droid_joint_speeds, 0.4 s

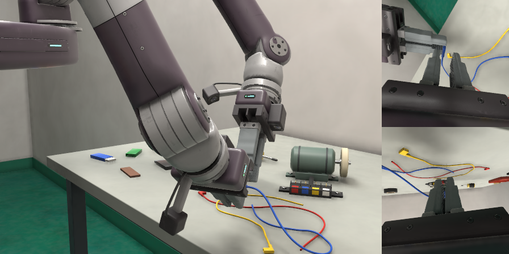R joints 1 57 56 38 76 52 -145, 522 -30 872, 15 76 -63, -98 18 -2, 8. L joints -6 65 19 61 54 48 -47, 534 8 903, -5 -60 -80, 15 79 -60, 21. Torso joints 820. Camera 637 -618 1089, -29 94 -18, 95 30 0

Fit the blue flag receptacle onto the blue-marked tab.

[0.00, 0.00, 0.00, 0.00, 0.00, 0.00, 0.00, 0.99, -0.10, 0.03, -0.01, -0.02, -0.03, -0.13, 0.11, 0.81, 0.000]
